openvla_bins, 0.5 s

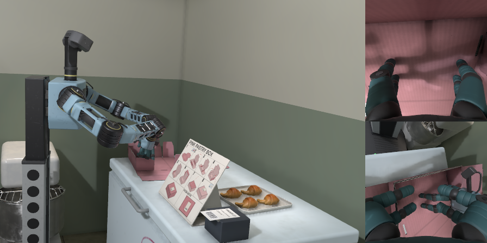R -214 160 2067, -41 61 68, -1 -74 67, 37, tips 18 -27 111, 19 27 111, -19 27 111, -19 -26 110. L -189 213 2189, -6 98 17, -22 -18 96, 112, tips 18 66 131, 19 -67 131, -19 -66 132, -19 66 131. Base. Camera 612, 6 -98 -17

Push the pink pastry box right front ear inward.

145 93 97 112 128 98 84 128 128 128 128 128 128 128 128 128 128 127 128 128 128 128 128 128 128 232 128 127 129 128 129 128 128 128 127 128 128 128 128 128 128
